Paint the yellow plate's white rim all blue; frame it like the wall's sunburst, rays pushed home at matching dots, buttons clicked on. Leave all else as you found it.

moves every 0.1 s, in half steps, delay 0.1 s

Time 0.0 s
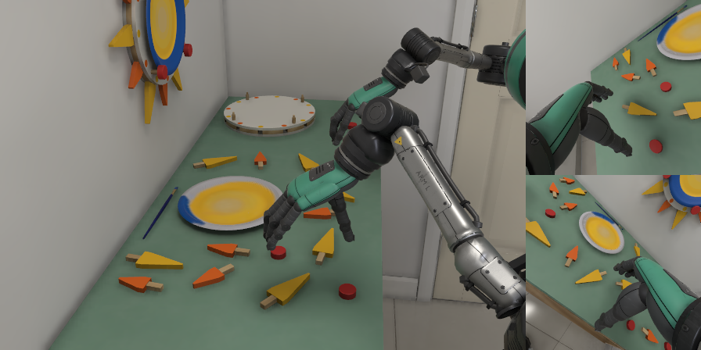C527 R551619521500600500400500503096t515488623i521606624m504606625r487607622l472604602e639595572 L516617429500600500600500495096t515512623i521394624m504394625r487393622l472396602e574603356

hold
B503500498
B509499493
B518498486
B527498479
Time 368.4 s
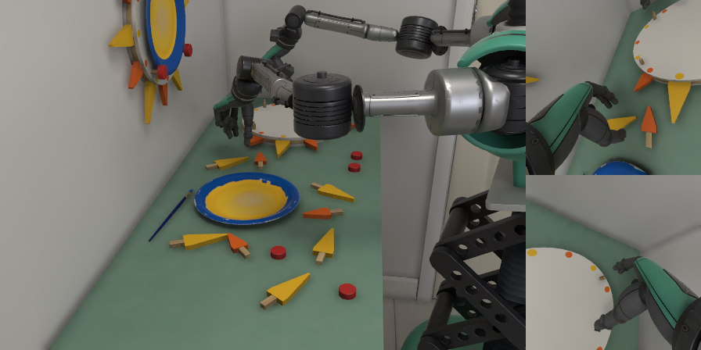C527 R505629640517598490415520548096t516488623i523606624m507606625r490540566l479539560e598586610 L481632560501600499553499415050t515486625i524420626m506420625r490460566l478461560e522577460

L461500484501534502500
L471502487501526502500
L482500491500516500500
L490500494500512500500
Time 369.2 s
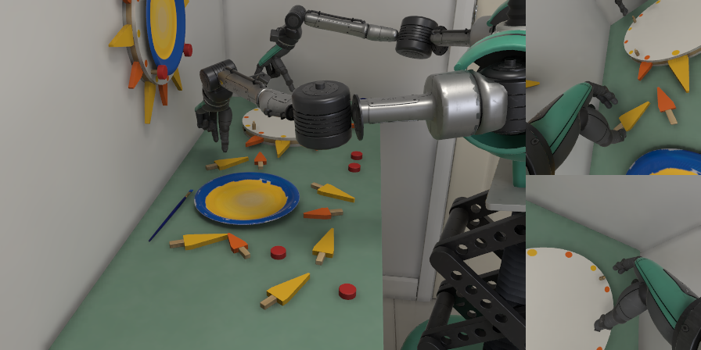C527 R505629641517598490415520548096t516488623i523606624m507606625r490540566l479539560e598586610 L472632556500600499526499404050t515486625i524420626m506420625r490460566l478461560e523581462

hold
hold
hold
hold
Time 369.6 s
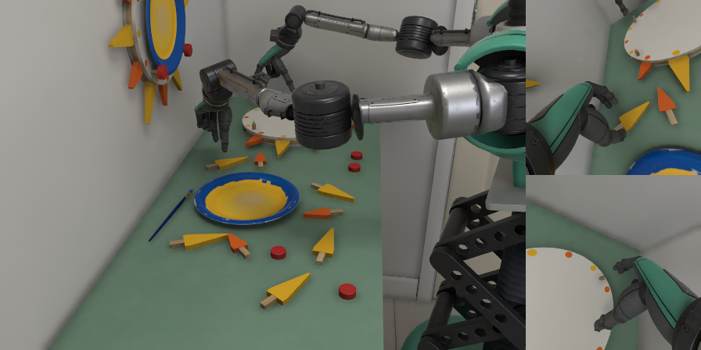C527 R505629641517598490415520548096t516488623i523606624m507606625r490540566l479539560e598586610 L472632556500600499527499404050t515486625i524420626m506420625r490460566l478461560e522581462

hold
hold
L499526498e501504502
L496552497
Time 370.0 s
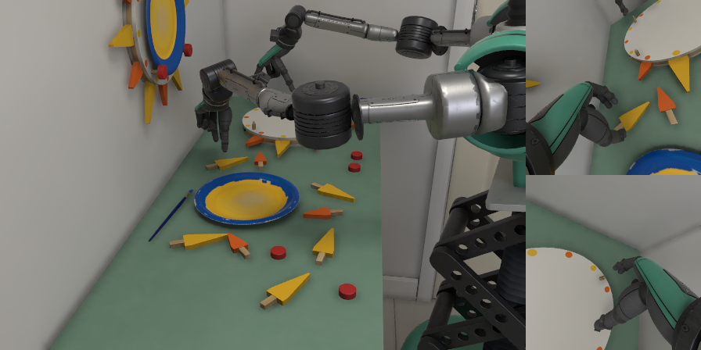C527 R505629640517598490415520548096t516488623i523606624m507606625r490540566l479539560e598586610 L472632556500600499527499404050t515486625i524420626m506420625r490460566l478461560e522581462

L498560496500502500500
L499548498
L500536500
L501530502
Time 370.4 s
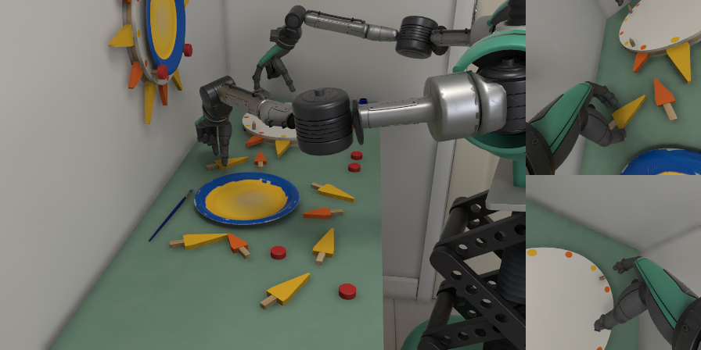C527 R505629640517598490415520548096t516488623i523606624m507606625r490540566l479539560e598586610 L471642555500600499526499403050t515486625i524420626m506420625r490460566l478461560e523585463

L501516502
L500506500
Lm500499500
hold
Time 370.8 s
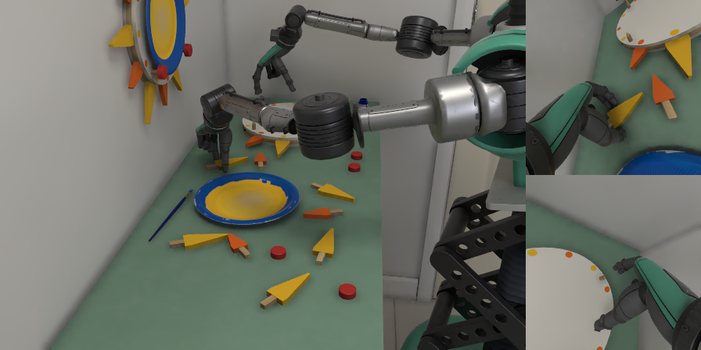C527 R505629640517598490415520548096t516488623i523606624m507606625r490540566l479539560e598586610 L471646556500600499526499403050t515486625i524421626m506421625r490460566l478461560e523586464

hold
Lm500499500
Li500499499
hold
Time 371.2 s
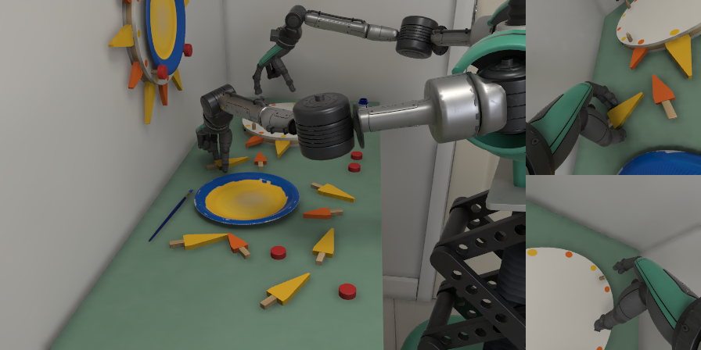C527 R505629640517598490415520548096t516488623i523606624m507606625r490540566l479539560e598586610 L471646556500600500526500403050t515486625i524421626m506420625r490460566l478461560e523587464

hold
hold
Li500500501
hold
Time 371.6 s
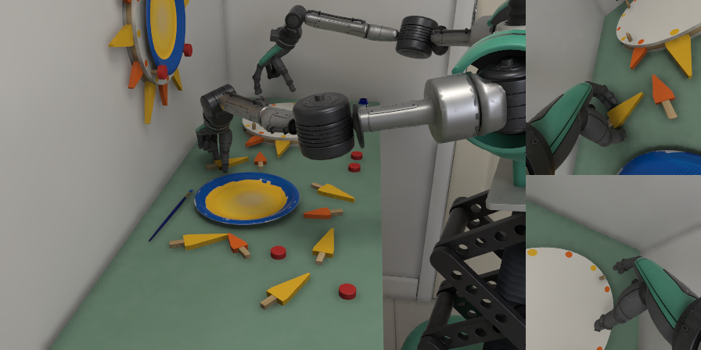C527 R505629640517598490415520548096t516488623i523606624m507606625r490540566l479539560e598586610 L471646556500600499526499403051t515486625i524420625m506420625r490460566l478461560e523587464

Lm500499501
Li500501500
hold
hold
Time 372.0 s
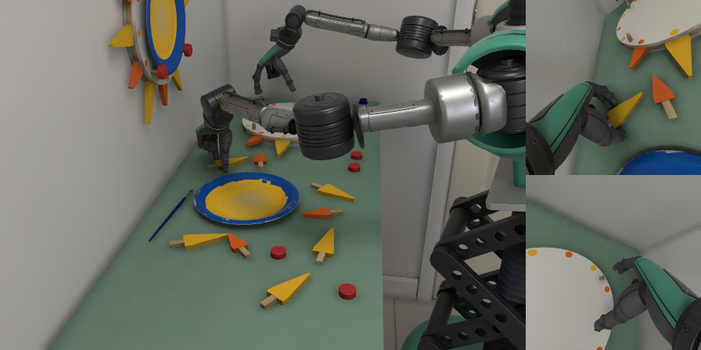C527 R505629640517598490415520548096t516488623i523606624m507606625r490540566l479539560e598586610 L471646556500600500526500403051t515486625i524420626m506420625r490460566l478461560e523587464

hold
L501502497497500499500
hold
hold
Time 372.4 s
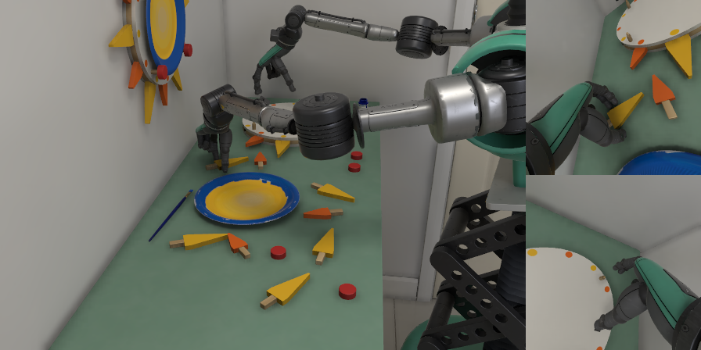C527 R505629640517598490415520548096t516488623i523606624m507606625r490540566l479539560e598586610 L471646556500600499526499403051t515486625i524420625m506420625r490460566l478461560e523586464

hold
hold
hold
Lm500501500
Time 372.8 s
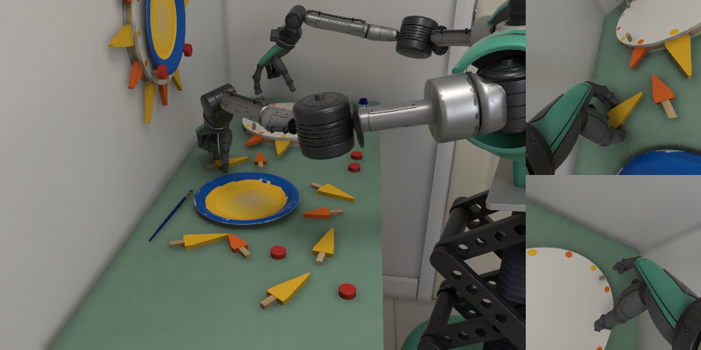C527 R505629640517598490415520548096t516488623i523606624m507606625r490540566l479539560e598586610 L471646555500600499526499403051t515486625i524420625m506420625r490460566l478461560e523586464

hold
hold
hold
hold
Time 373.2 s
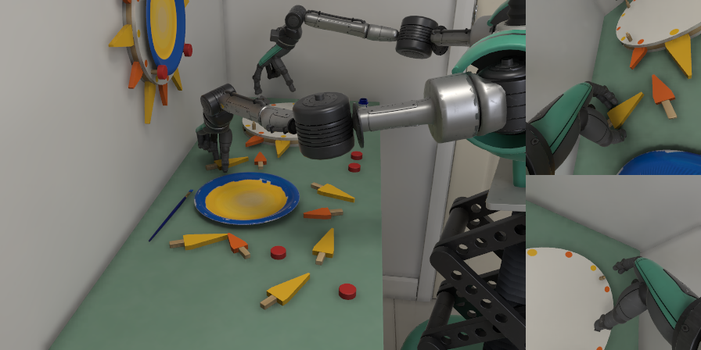C527 R505629641517598490415520548096t516488623i523606624m507606625r490540566l479539560e598586610 L471646556500600499526499403051t515486625i524420625m506420625r490460566l478461560e523586464

Lt500494500i500506500m500506500
Lt500489500i500511500m500511500
Lt500488500i500512500m500512500
Lt500495500i500506500m500505500
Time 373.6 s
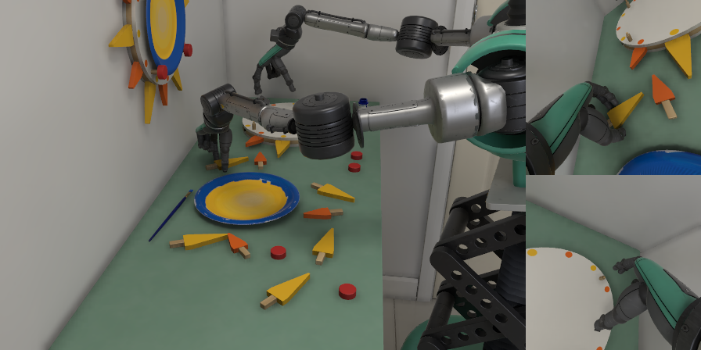C527 R505629641517598490415520548096t516488623i523606624m507606625r490540566l479539560e598586610 L471646556500600499526499403042t515481625i524425626m506424625r490460566l478461560e523586464

L501504497t500500499i500501500
Lt500495498i499502499m500502499l501500499
Lt501490498i499504499m500504499r500500497l501500497
R499502498 L499500498t501487497i499506498m500506498
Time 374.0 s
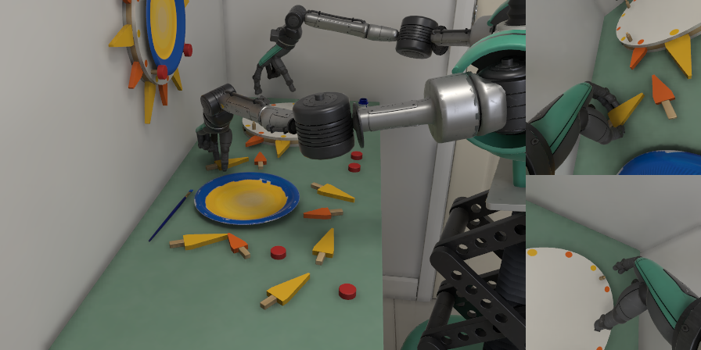C527 R505629640517598490415520548096t516488623i523606624m507606625r490540566l479539560e598586610 L471646556500600499526499403035t515479624i524429626m506429625r490460566l478461560e523586464

R498518496500498500500 L502478499500506500500t501488498i499506499r500500497
R498536492500496500500 L508454503500514500500r500500497l501500497
R501550493500496500500 L538452515500524500500
R502550495 L574470528500534500500r500500497e498488496
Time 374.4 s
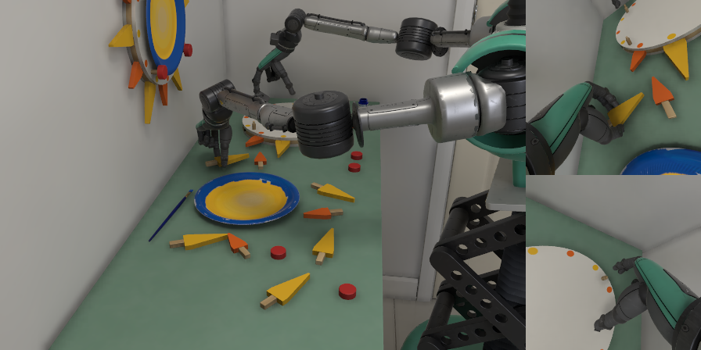C527 R504632640518598490414520547096t516488623i523606624m507606625r490540566l479539560e598588610 L472642556500600499522499402033t515477624i524429625m506429625r490460562l479461556e523585464

R506538495 L599488538500538500500r500500497l500500498e499494498
R507522492 L604494540500540500500e500498504
R505510493 L609498540499540498500
L607498541499540498500r499499498l500499498
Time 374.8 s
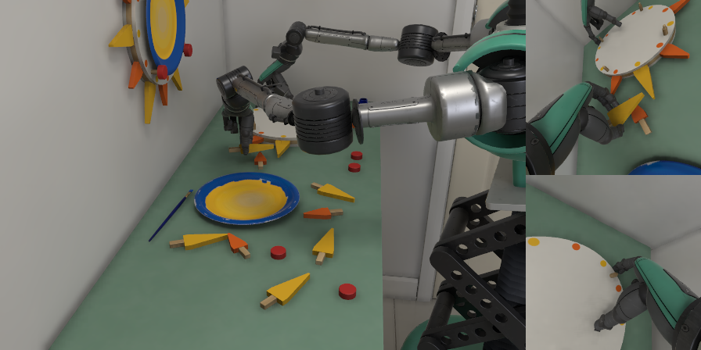C527 R505640639518598490414520546096t516488623i523606624m507606625r490540566l479539560e599592610 L489638562499600499497499400033t515477624i524429625m506429625r491460559l479461553e523584463

L607498541500540500500
L604498540500540500500
L606498539500540500500
L607498541499540498500r500498499l500499499e507502541
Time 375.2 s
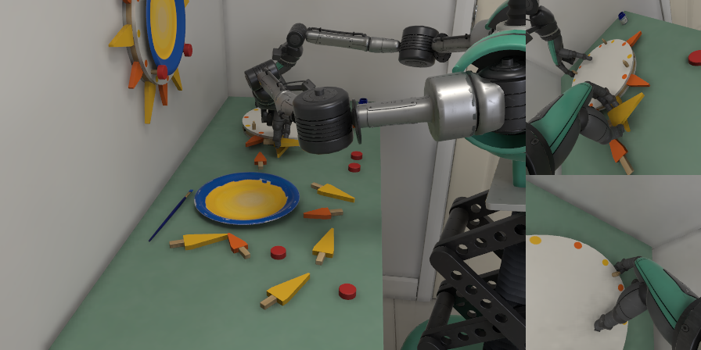C527 R505641638518598490414520546096t516488623i523606624m507606625r490540566l479539560e600592610 L510638570499600499470498405033t515477624i524429625m506429625r490459557l479460552e524585468

L607498541499540498500e509500547
L604498540500538500500e512502552
L604496540502538499500e517506554
L603500538502538499500e520508559
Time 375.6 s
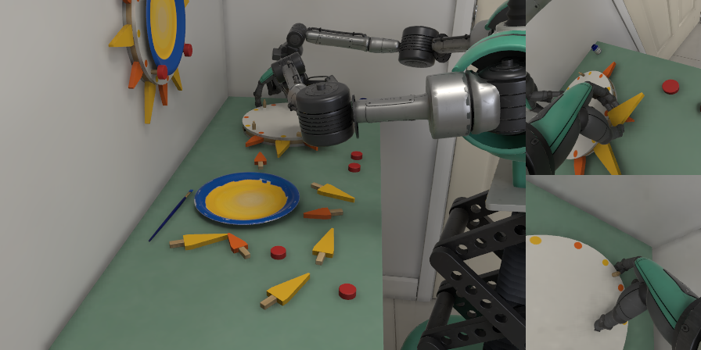C527 R505641638518598490414520546096t516488623i523606624m507606625r490540566l479539560e600592610 L531638578499600499445498417033t515477624i524429625m506429625r490458556l478459551e526586477

L587506537500534500500e522508558
L567514532499528498500e524512553
L532526524499516498500e520514537
L506532517
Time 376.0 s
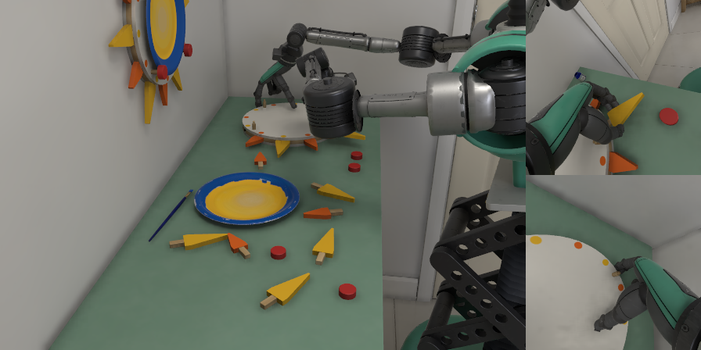C527 R505641638518598490414520546096t516488623i523606624m507606625r490540566l479539560e600592610 L549639586499600499427498432033t515477624i524429625m506429625r490458556l478459551e530588488

L495524509
hold
L500500500
hold
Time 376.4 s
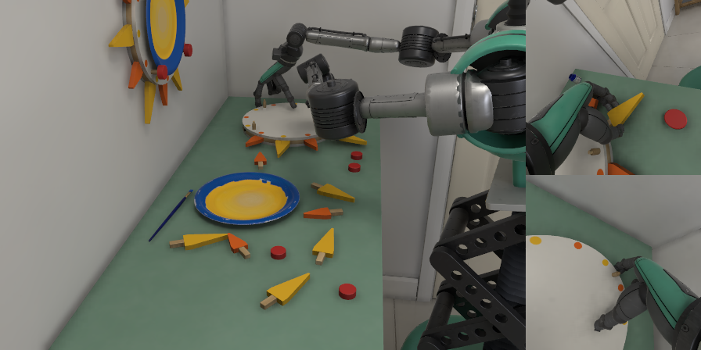C527 R505641638518598490414520546096t516488623i523606624m507606625r490540566l479539560e600592610 L550643588499600499425499434033t515477624i524429625m506429625r490458556l478459551e532590492

hold
hold
hold
hold
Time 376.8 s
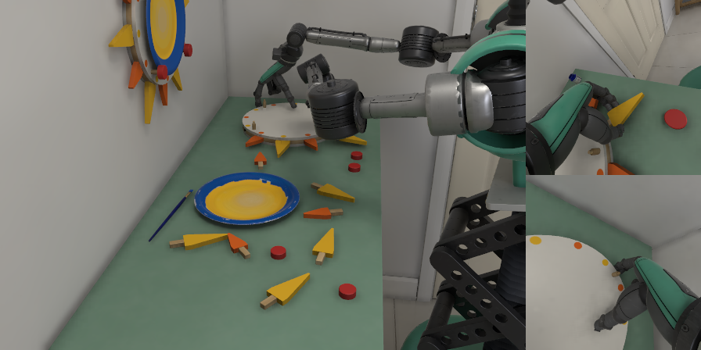C527 R505641638518598490414520546096t516488623i523606624m507606625r490540566l479539560e600592610 L550643588499600499425499434033t515477624i524429625m506429625r490458556l478459551e532590492

hold
hold
hold
hold
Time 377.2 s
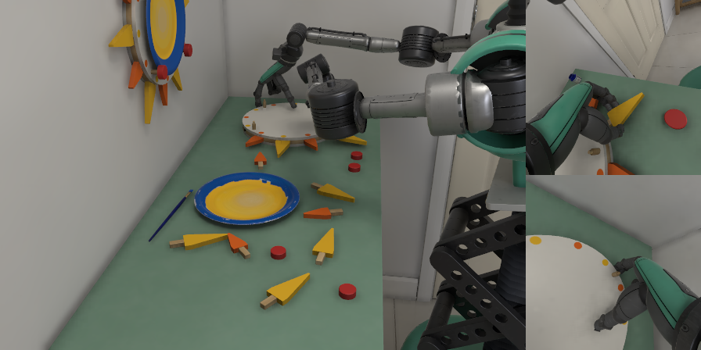C527 R505641638518598490414520546096t516488623i523606624m507606625r490540566l479539560e600592610 L550643588499600499425499434033t515477624i524429625m506429625r490458556l478459551e532590492

hold
hold
hold
hold
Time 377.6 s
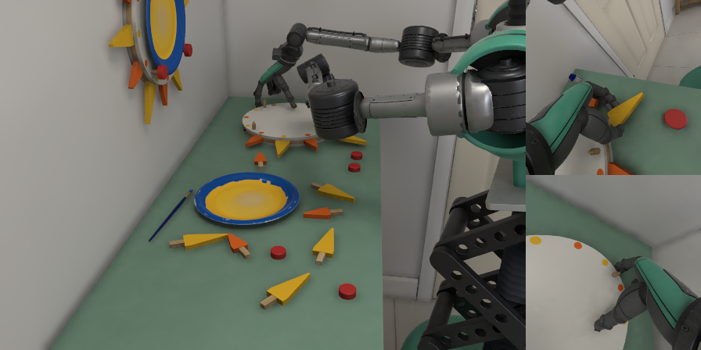C527 R505641638518598490414520546096t516488623i523606624m507606625r490540566l479539560e600592610 L550643588499600499425499434033t515477624i524429625m506429625r490458556l478459551e532590492

L504500498
L505500497t500487498i500507499m499507498l500499500
L503500496t500487497
L497502499502500499500
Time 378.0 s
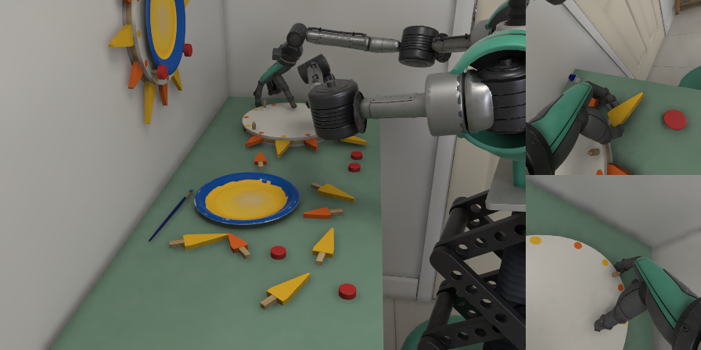C527 R505641638518598490414520546096t516488623i523606624m507606625r490540566l479539560e600592610 L550644588499600499425499434033t515477624i524430625m506429625r490458556l478459551e532590491

L493502504t501486497
L491500504
L494498505t502487497m500508498
L494498505
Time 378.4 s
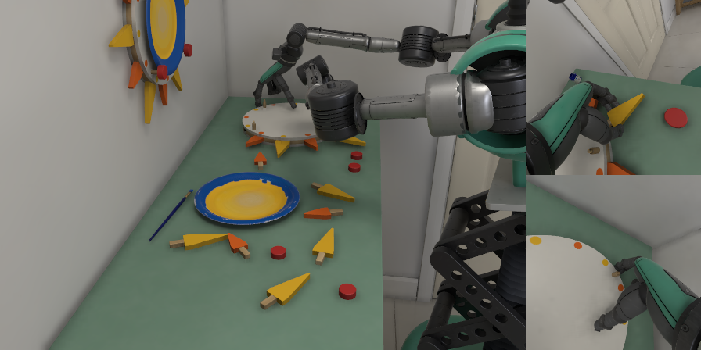C527 R505641638518598490414520546096t516488623i523606624m507606625r490540566l479539560e600592610 L549644588500600499425499434032t514477624i524430626m506429625r490457556l478458551e532590491

hold
hold
L496498502500500500500
hold
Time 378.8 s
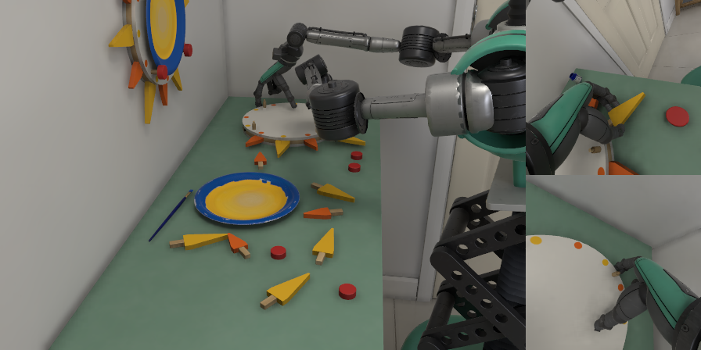C527 R505641638517598491414520546096t516488623i523606624m507606625r490540566l479539560e600592610 L549644589500600499425499434032t516477624i525430626m506429625r490457556l478458551e532590492

hold
hold
Lt499487497m500507498
hold
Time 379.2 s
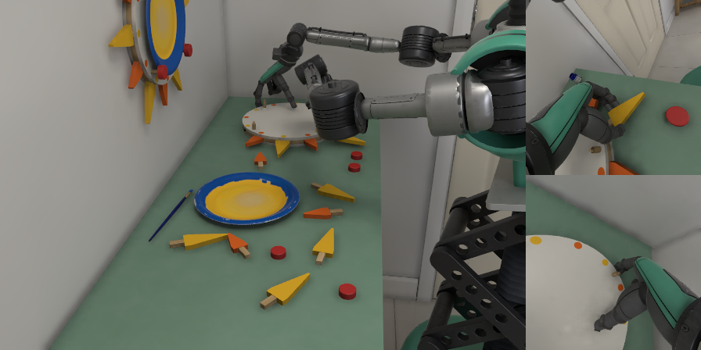C527 R505641638517598490414520546096t516488623i523606624m507606625r490540566l479539560e600592610 L549644589500600499425499434032t516477624i525430626m506429625r490457556l478458551e533590492

hold
hold
hold
hold
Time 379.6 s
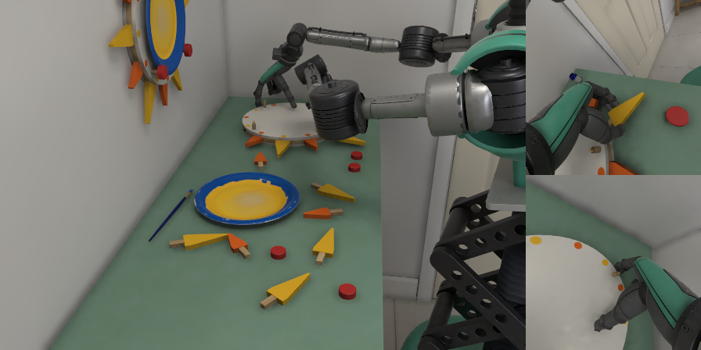C527 R505641638517598490414520546096t516488623i523606624m507606625r490540566l479539560e600592610 L549644589500600499425499434032t516477624i525430626m506429625r490457556l478458551e533590492

hold
hold
Lt498487497i498507498
hold
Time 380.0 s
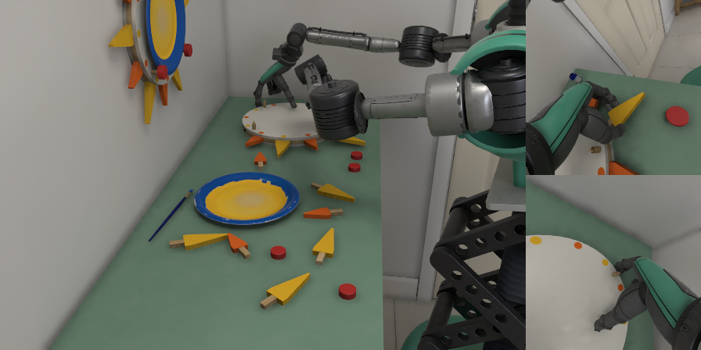C527 R505641638517598490414520546096t516488623i523606624m507606625r490540566l479539560e600592610 L549644589500600499425499434032t516477624i525430626m506429625r490457556l478458551e533590492

Lt498484496i498508498m500508497
R504500498 L495500504t499475492i498513496m500513495
R508500494 L494500505t500471490i498515495m499515494
R512500492 L490500507t500469490i498516496m499516495
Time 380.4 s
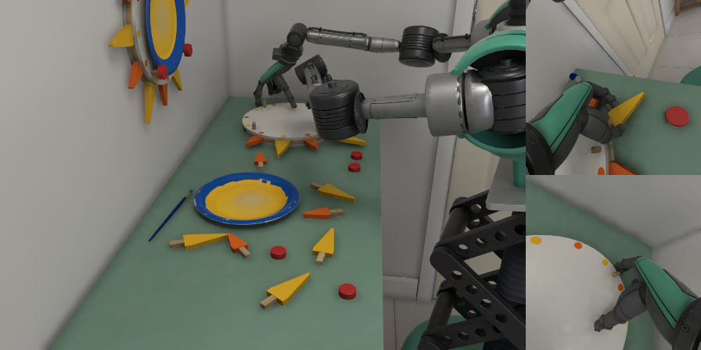C527 R506641638517598491414520546096t516488623i523606624m507606625r490540566l479539560e600592610 L549644589500600499425499434032t516476624i524430625m507430625r490457556l478458551e533590492

R512500492 L485500510i498516496m499515495
Ri501496502 L481500511t499470490
Ri501491504 L480500510
Ri501488505 L486500507
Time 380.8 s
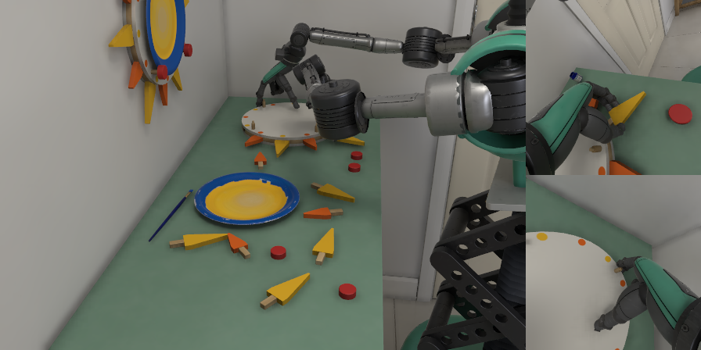C527 R507641637517598491414520547096t516488623i523614620m506607625r490540566l479539560e603594612 L548644590500600499424499434031t518476624i524429625m506430625r490457556l478458551e533590494

Ri501486505
Ri501486505 Lt497470489i498519494m500510496
Ri502485505 Lt499470489i497520494m500500501
Ri502486505
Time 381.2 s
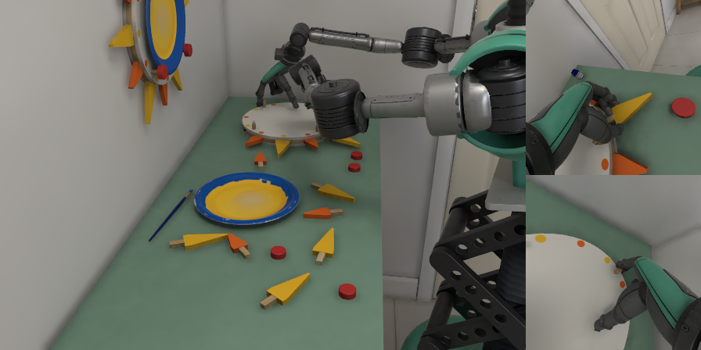C527 R507641637517598491414519547096t516488623i523611622m507607625r490540566l479539560e603594612 L545644590500600499425499434026t514475624i525428626m506440622r490457556l478458551e534590494

Ri501485505
Ri501485504 Lt503472490i496521494m500503499
Ri501484504
Ri501485504
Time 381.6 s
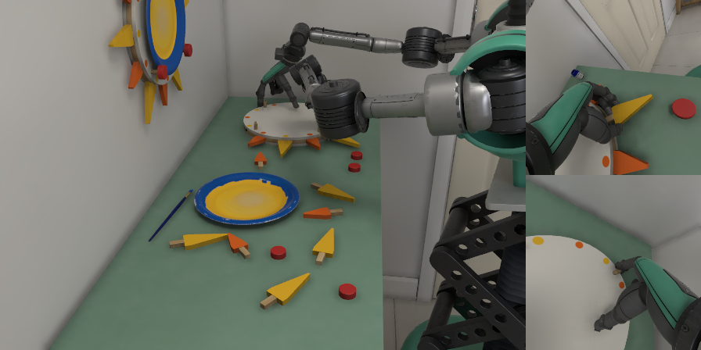C527 R507640637517598491414519547096t516488623i524609623m507606625r490540566l479539560e603594612 L546645590500600499425499434026t513474624i525428626m506438623r490457556l478458551e534591494

Ri500485504 L497496504
L488498503
R504500494i500484504 L481498507t504472490m500503499
R504502494 L476498510
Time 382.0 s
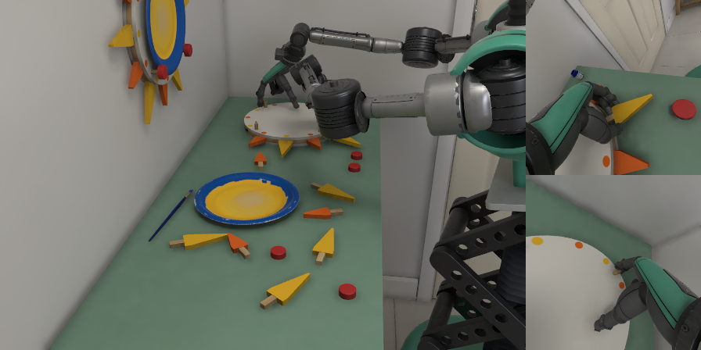C527 R507641637517598491414519547096t516488623i524607623m507606625r490540566l479539560e603594612 L546644590500600499424499435026t514473624i526427626m506438623r490457556l478458551e534591495

L475498512t502474491i496524493
L476498514
L478498513t503472490i496522495m500511496
Ri501485504 Li498513497m499512496
